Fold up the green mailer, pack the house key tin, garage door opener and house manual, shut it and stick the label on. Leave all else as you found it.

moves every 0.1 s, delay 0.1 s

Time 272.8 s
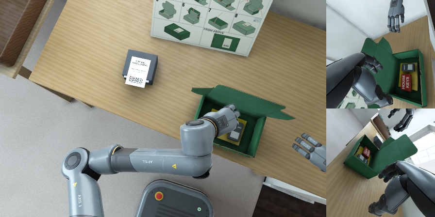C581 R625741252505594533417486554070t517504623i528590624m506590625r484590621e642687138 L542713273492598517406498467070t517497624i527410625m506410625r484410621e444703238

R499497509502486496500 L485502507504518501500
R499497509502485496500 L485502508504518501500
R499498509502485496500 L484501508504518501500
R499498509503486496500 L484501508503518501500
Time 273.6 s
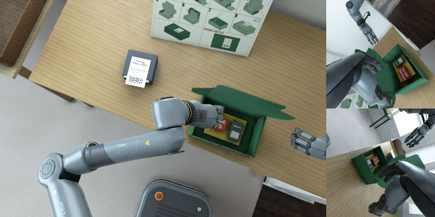C581 R624738260501591542401496512070t517504623i528590624m506590625r484590621e641692153 L529713279503595531402496521070t517497624i527410625m506410625r484410621e430698235

R498498509502486495500 L486508513504519500500
R499497509502486495500 L487512516504519499500
R499497509502486496500 L487515519504518498500
R499498510502485496500 L488518521504518498500
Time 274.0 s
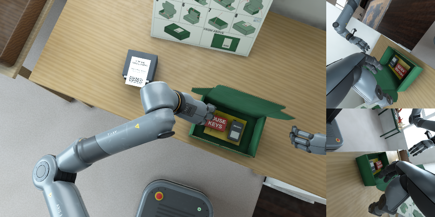C581 R623736265497589545401503487070t517504623i528590624m506590625r484590621e639692164 L523717286514593535413494550070t517497624i527410625m506410625r484410621e428696234

R499498510502485495500 L489519521503518498500
R499497509502486495500 L489519522503518498500
R499497509502486496500 L488518522504518498500
R499498509502486496500 L489518521504519497500
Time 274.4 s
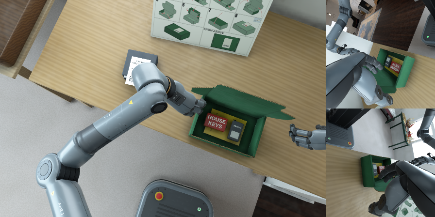C581 R622735269493588546406510468070t517504623i528590624m506590625r484590621e638691170 L519724294525591534427494569070t517497624i527410625m506410625r484410621e431697236

R499498509502486495500 L489518521504519497500
R499498509502487496500 L490517521504517498500
R499498506502492498500 L493511513503510499500
hold
